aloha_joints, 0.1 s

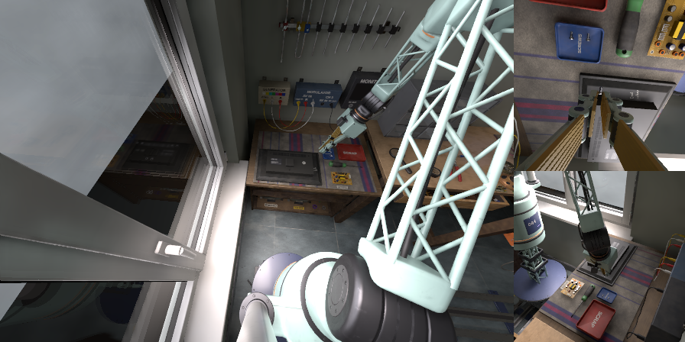R joints 18 53 105 34 38 43, 732 -109 113, -7 38 -92, -100 0 8, 7. Torso joints 211. Camera 50 217 882, 54 5 -84, 9 -100 0
[0.315, 0.931, 1.833, 0.585, 0.659, 0.756, 0.04, 0.211]

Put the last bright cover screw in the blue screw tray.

[0.258, 0.924, 1.826, 0.322, 0.489, 1.030, 0.00, 0.211]
